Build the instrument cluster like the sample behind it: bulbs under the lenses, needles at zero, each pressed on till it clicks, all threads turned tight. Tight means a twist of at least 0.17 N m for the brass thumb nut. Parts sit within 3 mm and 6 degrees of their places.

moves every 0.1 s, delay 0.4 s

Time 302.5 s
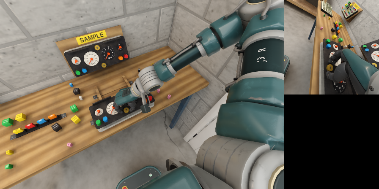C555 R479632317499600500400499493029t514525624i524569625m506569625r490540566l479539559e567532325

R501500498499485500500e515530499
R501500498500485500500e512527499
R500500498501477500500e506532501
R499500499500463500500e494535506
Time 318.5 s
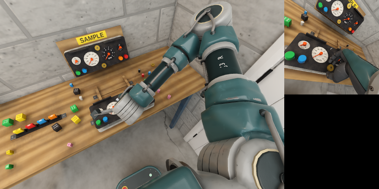C555 R478632316500600499478501597029t515525624i523569626m506569625r490540566l478539560e546546333

R500500498500503500500t501509497i499495498m500496498r500501499l501500499
R500500498500503500500t502520494i499491497m500491496r500500497l501500497
R500500498500505500500t502522493i498489496m499489495
R499500498500513500500t502516495i499491497m499492497r500500497l501500497e487504501
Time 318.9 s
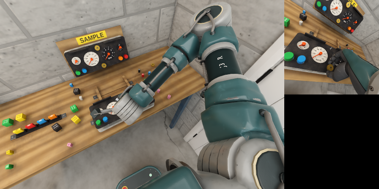C555 R478632316500600499481501598020t515529625i524563626m506564626r490540566l478539560e545547334

R499500498500523499500r500500497l501501497
R499500498500536499500t504518494i498490497m500490496r500500497
R499500497500544500500t506521493i497490496m500488495r500500497l500500498e471520501
R499500497500538499500t506523492i497489496m500485494r500501497l500500498
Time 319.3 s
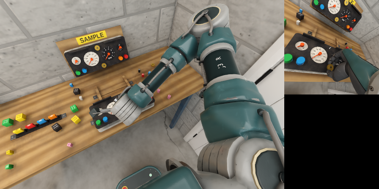C555 R478632316499600499488501599016t514531624i524562625m506563625r490540563l479539557e542548334

R500500497500527499500t506521492m499484493l500500498
R501499496500515500500t508523492i498489496m499481492l500501498
Rt504521492m499480492r499501499
hold
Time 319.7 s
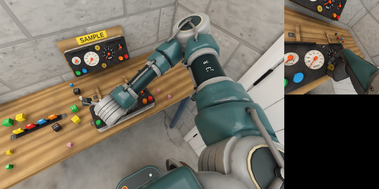C555 R478632316499600499541501591015t512533623i524560625m506566626r490540559l479539554e532555334

hold
R502500496t501510497i498495499m499489496
Rt500499500i499500500m500499500
Ri500501500m500501500
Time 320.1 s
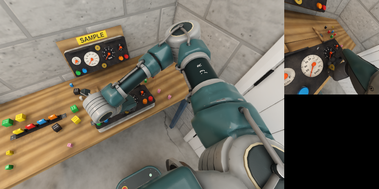C555 R478632316499600499558501582013t516535623i524558624m506567626r490541557l479540552e530557334

Rt500499500i500501499m500501500
Rt500498500i500500499m500501499
R501500498t499497500i499500499m500502499
Rt499494500i499504500m500503499r501499503l500499503
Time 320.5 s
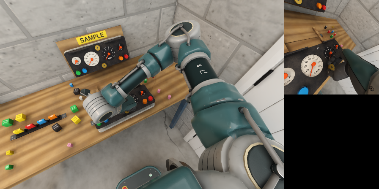C555 R478632316499600499557501582017t517533623i525561625m506568627r490541557l479540552e530557334

Rt499495501i499505500m500501500r500499506
Rt499496501i498505500m500499500
Ri498504500r500499503l500500504
Ri499501500m500498499r500500502
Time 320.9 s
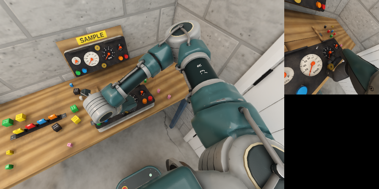C555 R478632316499600499558501582023t516529623i525565625m506571626r490541558l479540552e530557334

R500500500r500500502l501500504
R500500500i501498500m500499500r500500502
R500499500r500500502
hold
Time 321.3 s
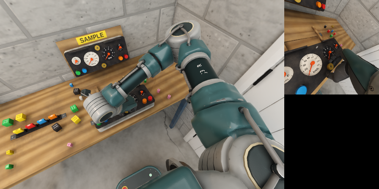C555 R478632316499600499557501582030t515525624i523570625m506570625r490540563l478539557e530557334

hold
hold
R500496499t500496500i500504501m500504500
R500491499
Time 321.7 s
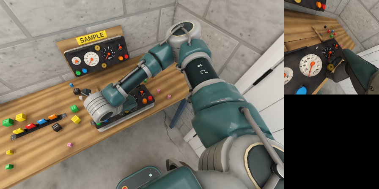C555 R478632316499600499557501582028t515525624i524568625m506569625r490540566l479539559e530557334

R501485502500498500500i500503500
R503481508500495500500e507469499
R508482520500489500500e521464498
R513486532500482500500e541474496
R518491541500477500500e558490493
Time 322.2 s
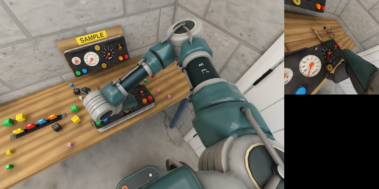C555 R478629317499600499556501583036t515522625i524572626m506572625r490540566l479539559e532555335

R520493546500474500500
R520495549500473499500
R519496549501472500500
R519498549501472500500e552500478
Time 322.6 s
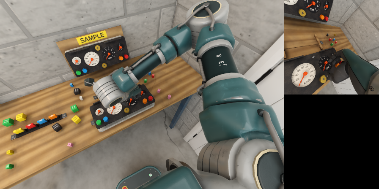C555 R484623330500600499534501594036t515521624i524572625m506573625r490540566l479539559e548544333

R520500549500472500500
R520501550500472500500
R520501549500472501500e527511484
R520501547500474501500e520513488
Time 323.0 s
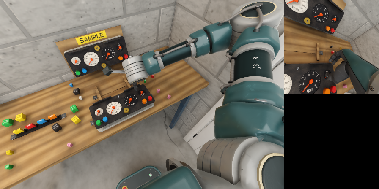C555 R493621355501600499488501599036t515521624i524572625m506573625r490540566l479539559e572543325

R519502544501475501500e507508496
R516505540501477501500
R514507536501480500500
R514510534501481500500
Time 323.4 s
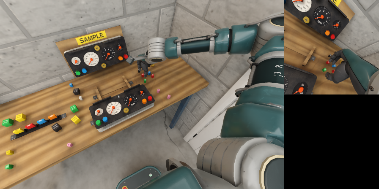C555 R502622376501600499450502587036t515521624i524572625m506573625r490540566l479539559e583546318

R513513534501480500500e489529510
R514518535501480500500e483540510
R514523531501481501500e477540512
R511524527501483501500e469536514
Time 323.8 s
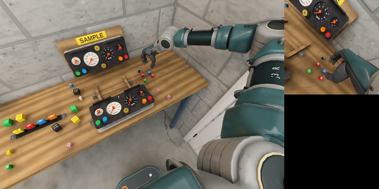C555 R508626393501600500426500568036t515521624i524572625m506573625r490540566l479539559e581548320

R508521518501488500500
R504514508501494500500
R502507502
R500501499501499500500
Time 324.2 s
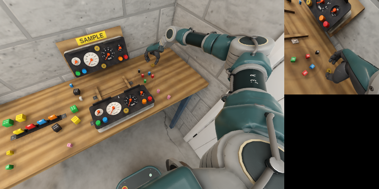C555 R513635405499600500413499548036t515521624i524572625m506573625r490540566l479539559e571564325

hold
hold
hold
hold
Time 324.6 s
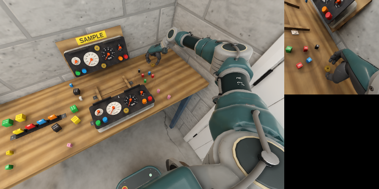C555 R514639408499600501410499543036t515521624i524572625m506573625r490540566l479539559e567568326

hold
hold
R500498498
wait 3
R499501498
R499504498
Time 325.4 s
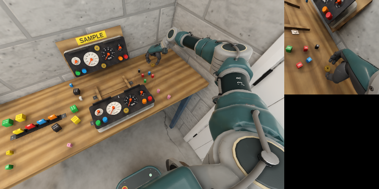C555 R514639408499600501410499543036t515521624i524572625m506573625r490540566l479539559e567568326

R500507498500500499500
R500509498
R499508498
R499506498
hold
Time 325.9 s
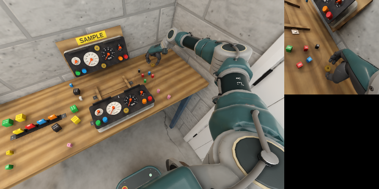C555 R514641408499600501410499543036t515521624i524572625m506573625r490540566l479539559e566569326

hold
hold
Rt500506500i500495500m500495500
hold
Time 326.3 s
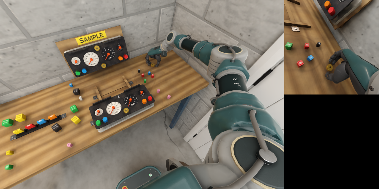C555 R514644408500600501410500543036t515521624i524572625m506573625r490540566l479539559e565571326

Rt500506500i500495500m500495500
Rt500505500i500495500m500495500
Rt500504500i500495500m500495500
Rt500504500i500495500m500494500
Rt500499500i500495500m500499500
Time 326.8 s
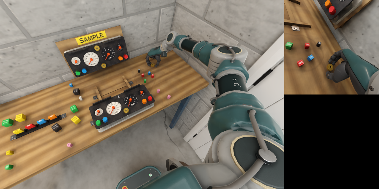C555 R514644408500600501410500543027t515526625i524568625m506568625r490540566l479539559e566571326

Rt500505499i499499500m500498499
Rt501510497i499498499m500497498r500501498l500500498
Rt501514496i499497498m500495498r500500497
R499497497i499495498r500500497l501500497
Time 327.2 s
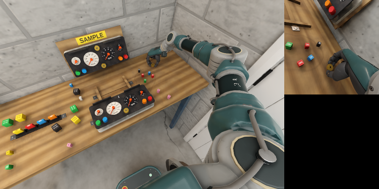C555 R514644408500600501410500543019t515529625i524563626m506563626r490540566l479539559e565571326

R498493496500499500500i499493498m499493498r500500497
R496485493500494500500r500500497l501500498
R492476487500487500500r500500497l500500498
R487470480500479500500
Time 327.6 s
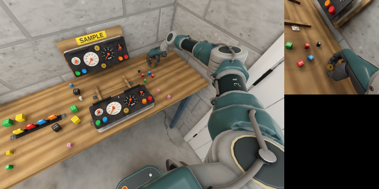C555 R514644408500600501410500543017t515531624i524563625m507564626r490540564l479539558e566571326

R483467475500472500500r500501497l500500498e496488503
R480470472500468500500e490490506
R479475470499467500500r500501498l500501498e487494505
R480481470499467500500e484496506
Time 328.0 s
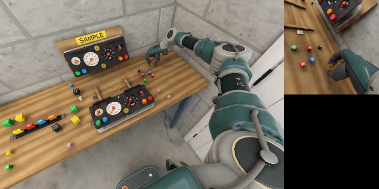C555 R512637404500600501405500530017t515531624i524563625m506563626r490540560l479540555e568567326

R480487470499466500500e480497507
R480492470499466500500r499501499l500501499e478498507
R479496470499467500500
R479498470500467500500
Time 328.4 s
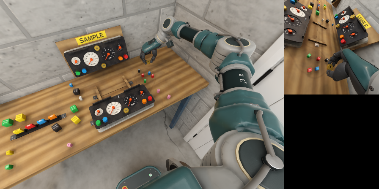C555 R504625393500600501401500484017t515531624i524563625m506563626r490541558l479540553e564564328

R480499470500467500500r500501499l500501499
R481499470499467500500
R481499471499467499500e474498505
R480499471500467499500e474496505
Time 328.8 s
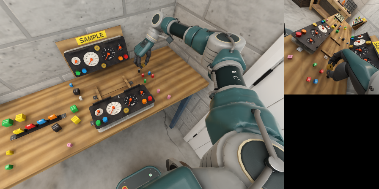C555 R496622380499600501422500438017t515531624i524563625m506563626r490542557l478541552e556563331

R479499471500467500500e476497503
R480500470500467500500
R481501471500468500500
R481502471499468500500
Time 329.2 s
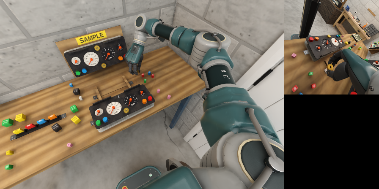C555 R487622368499600500462500408017t515531624i524563625m506563626r490542556l478542551e547562333

R480503470499467500500
R479504470500467500500e474493500
R480504471500468500500e472487500
R482503473500470499500e473490499
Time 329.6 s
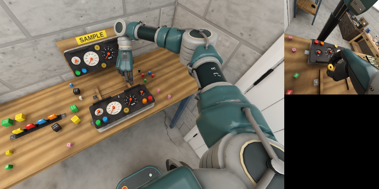C555 R479622356498600500511501401017t515531624i524563625m506563626r490542556l478542551e537562334

R485505476500473500500e477491498
R489505483500481500500e483494498
R493504490500489500500e489496498
R497504495
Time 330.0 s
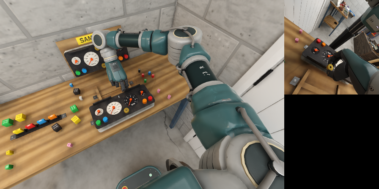C555 R471625343498600499557501418017t515531624i524563625m506563626r490542556l478542551e526559334

R499501498500499500500
hold
R499499498
R499499498t500511497m501494497r500501500
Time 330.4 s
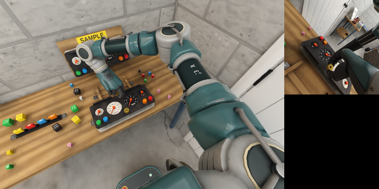C555 R467628337499600499576501435017t515531624i524563625m506563626r490542556l478542551e521558333

hold
hold
R500500499
hold
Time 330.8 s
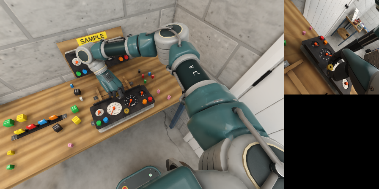C555 R466628337499600499576500435017t515531624i524563625m506563625r490543556l478542551e521558333

hold
hold
R501502499
R502504499
R501507499
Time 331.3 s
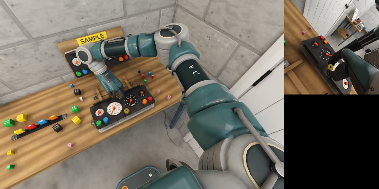C555 R466629337499600499576500435017t515531624i524563625m507563625r490543556l478542551e521558333

R500508499
R500507498
R500504498
hold
R500500499
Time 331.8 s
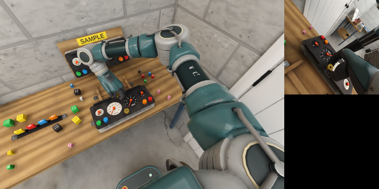C555 R467631337499600499576500435017t515531624i524563625m507563625r490543556l478542551e521560333

hold
hold
R500500499500512500500
R500501499500526500500
R500501500500540500500e518505502
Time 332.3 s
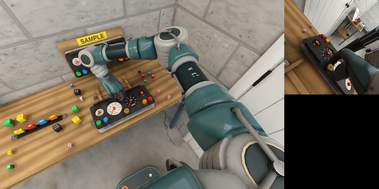C555 R467633337499600499576501435017t514531624i524562625m507563625r490543556l478542551e521561333

R500501499500551500500t503512497i499495499m499493498
R500501499501556500500
R500501499501557500500e547503499
R500501499500558501500
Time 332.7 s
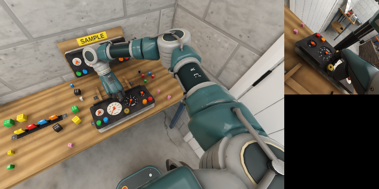C555 R467633337499600499549500413017t513531624i524562625m507564625r490543556l478542551e526562334

R500501499500558501500e552498493
R500501499500557500500
R500501499501556500500e544491489
R500500499501548501500
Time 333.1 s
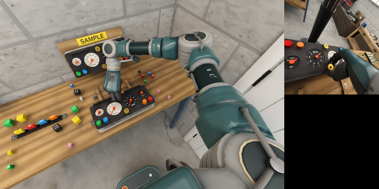C555 R467632337499600500467500406017t515531624i524563626m506563625r490543556l478542551e545564333

R500500498500539501500e523482493
R499501499500535501500
R499501499501531500500
R499500498501528500500e501478499
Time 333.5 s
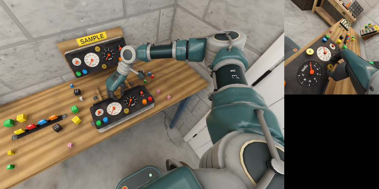C555 R467632338500600500409500458017t515531624i524563626m506563626r490543556l478542551e563560329

R500500498500526500500
R500500498500525500500
R499501498500526500500
R499501498500532500500
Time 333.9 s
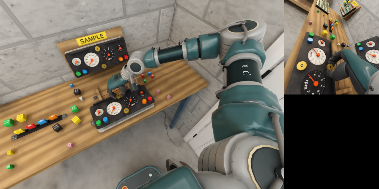C555 R467632338499600500400499504017t516531624i524563626m506563625r490543556l478542551e566550328

R499500498501537500500
R499500498501542499500e487519505
R499501498500549499500e471517509
R498501498500554500500e459517511
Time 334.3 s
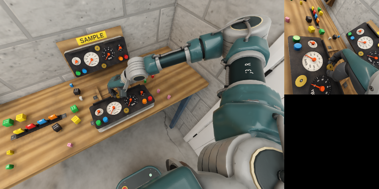C555 R467631337499600499410500543017t515531624i524563626m506563626r490543556l478542551e567553328

R498501499500557500500
R498501499500558499500e446519508
R498501498500557498500e447516505
R498501498500553498500e451503503
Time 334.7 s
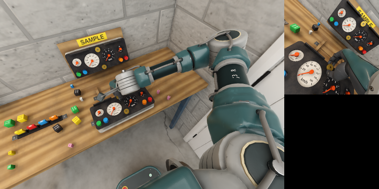C555 R467633337499600499460500591017t515531624i524562626m506563626r490543556l478542551e557562331

R499500498500543499500e459487502
R499500498500530499500e471483501
R499500498500515499500
R499500498499505500500
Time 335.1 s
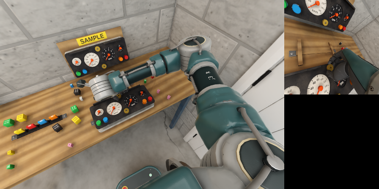C555 R467633337499600499541502591017t514530624i524562625m506563626r490543556l478542551e536567334

R499500498499501500500
Rt504512497i499494498
Rt503508498i499496499m500496498
R499500498500497500500t500502500i500499500m500499500
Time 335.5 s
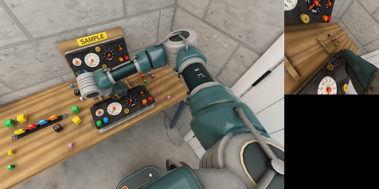C555 R467633337499600499565501576017t514531624i524562626m506563626r490543556l478542551e529563334

R499500498500492500500t499499500i500501500m500501500e503493501
R499500498499483500500t500498500i500501500m500501500
R499500498499473500500t500498500i500502500m500502500
R500500499500459500500t500497500i500502500m500502500
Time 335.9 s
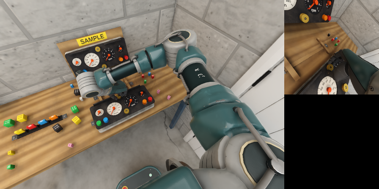C555 R467633337499600499563501577018t514530625i524563626m506564626r490543556l478542551e529563334

R500499499500449500500t500496500i500505500m500504500r500499502l500499501e538484499
R501499498500446500500i499504499m500503499r500500504l501497503e547481497
R501499498500445501500r500499504l501498506
R500499499500444501500t501499500l500500504e550484490
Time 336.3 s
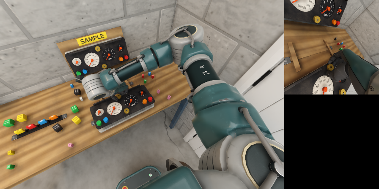C555 R467633337500600499527501596023t514528625i524565626m506567626r490543556l478542551e536558334

R500500499500445501500t501500500r500497504l500500503
R500499500500449501500m500499500r500498504e527479490
R500500499500453501500r500499505l500500502
R499498500500466501500r500500502l500500502
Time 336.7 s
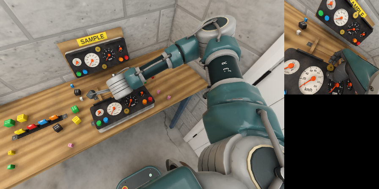C555 R467634336500600499447501585029t514525625i523569625m506570625r490542560l478540556e555552332

R498497501500481501500r500500502
R499499500500488500500e488479500
R500500499500490500500
R500500499500490500500l501499501
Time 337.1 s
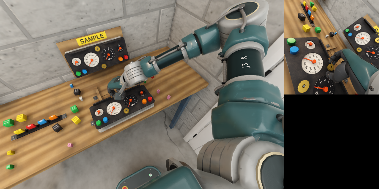C555 R467633336500600500406500534029t515525625i523569625m506569625r490540565l478540558e561541329

R500500499500490500500e481479499
R500499500500490500500e492491499
R500500499500490500500
R500500497500490500500
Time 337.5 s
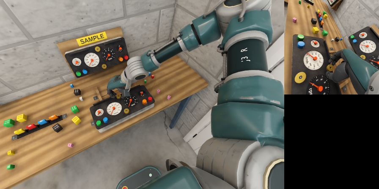C555 R467633337499600500402499517029t515525625i523569625m506569625r490540566l478539559e555532329

R500500497500490500500
R500500497500487500500
R499500498500479500500
R500500499501472500500
